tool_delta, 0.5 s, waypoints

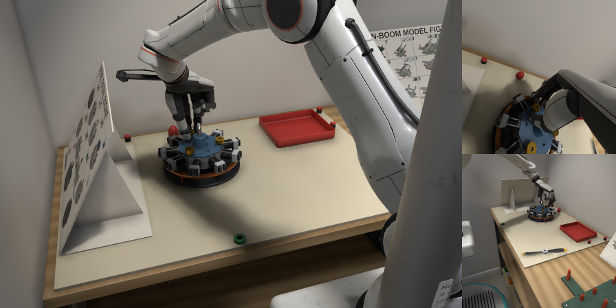R -122 527 1001, 11 99 -2, 18 0 98, 31, tips 21 40 177, 34 92 178, 9 93 178, -14 57 94, -30 55 84. Base. Camera 628, -1 52 86, 100 2 0

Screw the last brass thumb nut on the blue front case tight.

R500500500499501497494t500505500i500494500m500495500r500500500l500500500 B500500500
